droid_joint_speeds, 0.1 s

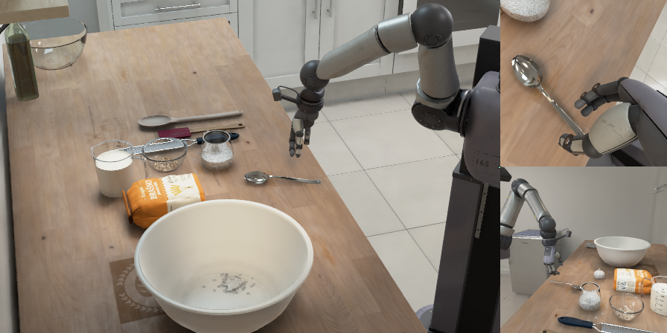R joints 156 -5 -66 126 32 -44 66, 271 -431 984, 54 18 -82, -68 -48 -55, 35, tips 12 15 104, 20 63 105, 5 63 105, -9 34 55. Torso joints 716. Camera 1770 297 2038, -73 -41 -55, -49 87 -1

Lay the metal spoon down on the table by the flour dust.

[0.21, -0.43, -0.22, 0.13, -0.21, -0.39, 0.01, 0.56, 0.000, 0.000, 0.000, 0.000, 0.000, 0.000, 0.000, 0.000, 0.000, 0.000, 0.000, 0.000, 0.000]
